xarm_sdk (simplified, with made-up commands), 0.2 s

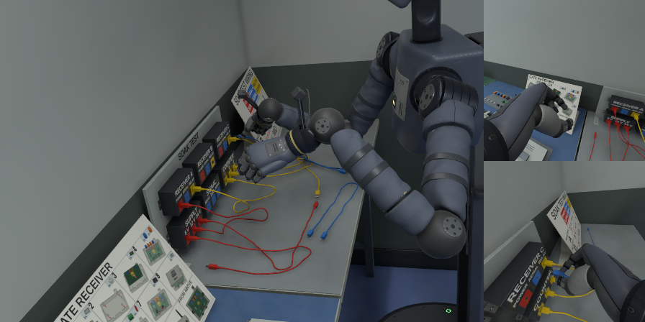R 568 -358 205, 63 -23 -74, -34 -94 0, 0, tips 19 36 124, 16 58 125, 7 45 62, -10 43 56, -22 42 51. L 534 277 383, 41 -52 -75, -89 -40 -21, 11, tips 15 -29 124, 15 -65 126, 6 -44 74, -10 -40 66, -21 -39 60. Base. Camera 474 1423 953, 6 -90 -43, -99 1 -15
right.set_servo_cartesian([567.8, -358.4, 204.8, 179.7, -42.2, -19.6])
right.set_gripper_position(3)
right.move_thumb(18.6, 36.3, 123.7)
right.move_index(15.8, 58.3, 125.2)
right.move_middle(6.6, 45.0, 62.5)
right.move_ring(-10.1, 43.0, 55.9)
right.move_little(-21.8, 41.6, 51.0)
left.set_servo_cartesian([534.1, 277.0, 383.5, -164.3, -39.1, -76.0])
left.set_gripper_position(95)
left.move_thumb(14.6, -28.6, 124.2)
left.move_index(15.0, -65.2, 125.9)
left.move_middle(6.2, -43.6, 74.1)
left.move_ring(-10.2, -40.3, 65.8)
left.move_little(-21.1, -38.7, 59.7)
base.move(0.0, 0.0, 0.0)

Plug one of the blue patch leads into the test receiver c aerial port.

right.set_servo_cartesian([585.9, -358.1, 185.7, 180.0, -42.2, -19.6])
right.set_gripper_position(0)
right.move_thumb(17.6, 47.4, 120.7)
right.move_index(17.8, 46.3, 121.2)
right.move_middle(6.5, 44.8, 63.0)
right.move_ring(-10.2, 43.3, 55.7)
right.move_little(-21.4, 41.6, 50.9)
left.set_servo_cartesian([533.7, 275.3, 384.0, -164.2, -39.1, -76.1])
left.set_gripper_position(91)
left.move_thumb(14.5, -28.2, 124.4)
left.move_index(14.8, -65.0, 125.8)
left.move_middle(6.2, -43.3, 74.3)
left.move_ring(-10.3, -40.4, 65.6)
left.move_little(-20.7, -38.6, 59.7)
base.move(0.2, 0.0, 0.0)
